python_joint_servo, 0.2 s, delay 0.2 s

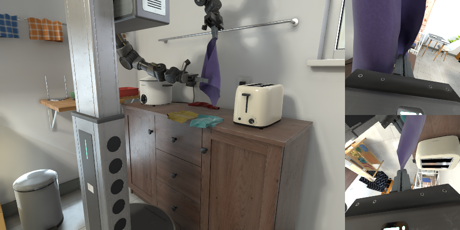R joints 119 -2 -139 87 -76 54 73, 470 -189 1231, -44 -34 -83, 90 -21 -39, 2. L joints 38 12 -91 85 5 5 39, 417 -180 1010, 19 -97 -13, -98 -19 -1, 2. Torso joints 943. Base. Camera -528 -755 1080, 74 64 -23, 65 -76 -1
right.servo_j([2.080, -0.041, -2.431, 1.518, -1.326, 0.945, 1.277])
right.gripper.move(0.002)
left.servo_j([0.663, 0.211, -1.589, 1.480, 0.093, 0.081, 0.684])
left.gripper.move(0.002)
torso.move(0.943)
base.move(0.000, 0.000, 0.000)

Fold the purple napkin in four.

right.servo_j([2.084, 0.077, -2.323, 1.594, -1.301, 0.859, 1.486])
right.gripper.move(0.000)
left.servo_j([0.718, 0.271, -1.610, 1.570, 0.051, 0.029, 0.732])
left.gripper.move(0.004)
